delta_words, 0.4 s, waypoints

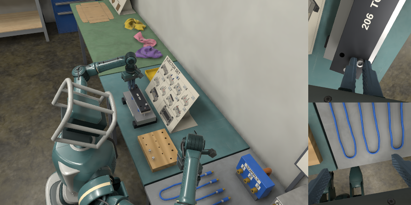R 173 893 533, 0 100 0, 40 0 -92, 110. L -96 993 1201, 0 100 0, -84 0 -54, 12. Base. Camera 1140, 3 68 73, 100 -5 0

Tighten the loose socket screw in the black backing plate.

R right 0 L near 1 cw 37 close 12 B500500500
